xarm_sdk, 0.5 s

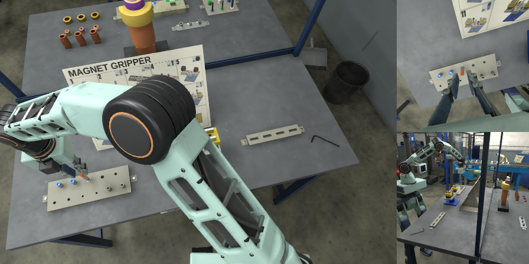R 317 512 112, 0 -1 -100, 24 -97 1, 25. Base. Camera 87 145 824, 46 1 -89, 1 -100 0
arm.set_servo_cartesian([317.5, 512.0, 111.6, 179.5, 0.3, 13.7])
arm.set_gripper_position(153)
base.move(0.0, 0.0, 0.0)

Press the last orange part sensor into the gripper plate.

arm.set_servo_cartesian([318.1, 513.1, 83.5, 180.2, 0.1, 14.1])
